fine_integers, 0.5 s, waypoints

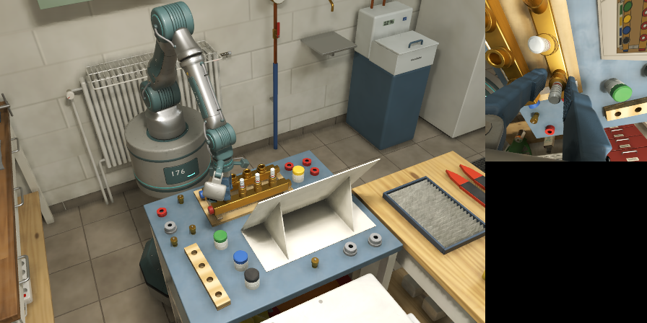R 485 61 953, 0 0 -100, 85 -52 0, 34. Base. Camera 1512 -313 1973, -72 31 -63, 43 90 -5
48543,6111,95338,27355,15381,-63,3367,0,0,0

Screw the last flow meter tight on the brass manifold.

48549,7870,95317,14158,28069,-127,3366,4,-7,-2
